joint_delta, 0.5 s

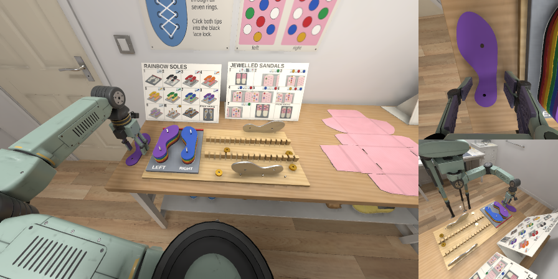R joints -88 101 87 94 79 92 0, 633 346 31, 0 0 -100, -12 -99 0, 64. Torso joints 585. Base. Head 3 45. Camera 237 4 497, 71 4 -71, 5 -100 0

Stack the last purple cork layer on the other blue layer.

R501491512500510489489500 B500500500
